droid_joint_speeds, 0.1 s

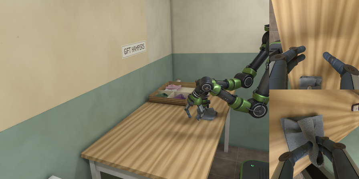R joints -46 38 62 0 -100 139, 499 130 847, -3 -63 -77, -4 -77 63, 4, tips 0 -11 144, 12 9 148, -12 11 148. L joints 25 11 115 19 -90 155, 523 390 897, 0 0 -100, 99 -10 0, 43, tips 0 31 145, 12 -29 147, -12 -29 147. Torso joints 568. Base. Camera 237 1667 1500, 46 -84 -29, -88 -46 -8

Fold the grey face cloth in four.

[0.00, 0.03, -0.11, 0.08, 0.14, 0.01, 1.00, 0.000, 0.000, 0.000, 0.000, 0.000, 0.000, 0.000, 0.000, 0.000, 0.00, 0.00, 0.00, 0.00, 0.00, 0.00, 0.66, 0.000, 0.000, 0.000, 0.000, 0.000, 0.000, 0.000, 0.000, 0.000, 0.000, 0.000, 0.000, 0.00]
